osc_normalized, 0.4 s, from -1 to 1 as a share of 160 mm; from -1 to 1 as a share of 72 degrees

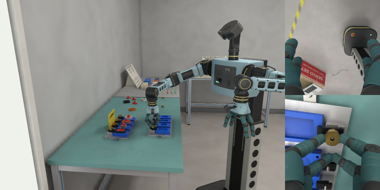R 568 -139 59, 0 0 -100, 92 -38 0, 19, tips 19 -18 131, 19 18 131, -19 5 127, -19 -5 127. L 373 400 199, 0 0 -100, 0 -100 0, 112, tips 19 66 131, 19 -66 131, -19 -66 131, -19 66 131. Base. Camera 1130 1126 621, -35 -90 -25, -93 37 -3

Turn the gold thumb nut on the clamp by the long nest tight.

[-0.047, 0.062, 0.006, -0.002, 0.000, -0.538, 0.92, -0.002, -0.010, 0.006, -0.006, 0.008, 0.012, 0.000, 0.010, 0.010, 0.000, -0.012, 0.010, 0.000, 0.000, 0.000, 0.000, 0.000, 0.000, -1.00, 0.000, 0.000, 0.000, 0.000, 0.000, 0.000, 0.000, 0.000, 0.000, 0.000, 0.000, 0.000, 0.000, 0.000, 0.000]
